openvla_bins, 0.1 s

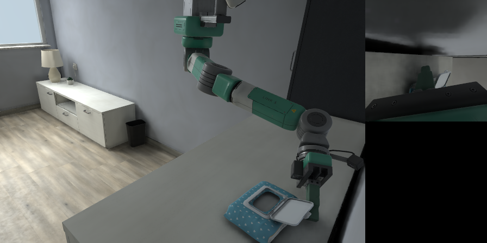R 276 198 514, -28 82 -50, -16 -55 -82, 0. Base. Camera 1260, 3 -92 -39

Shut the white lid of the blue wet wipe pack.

128 124 126 128 128 128 1 128 128 128
